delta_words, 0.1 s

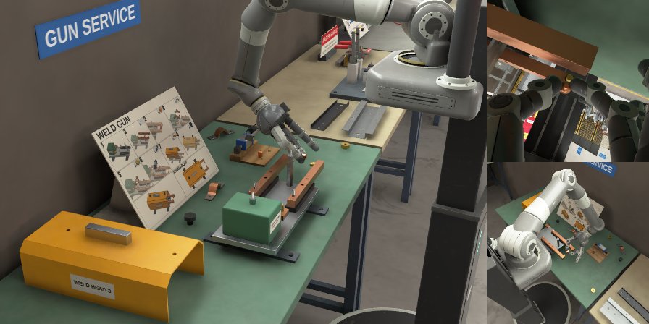R 170 755 1672, 60 63 -49, 35 34 87, 9, tips 0 -20 176, 30 94 176, 0 13 178, -30 99 175. Base. Camera 851, 0 42 91, 100 0 0

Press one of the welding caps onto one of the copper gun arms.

R right 7 down 20 near 4 tipright 1 close 9t500517493i500500500m500473486r500500500 B500500500
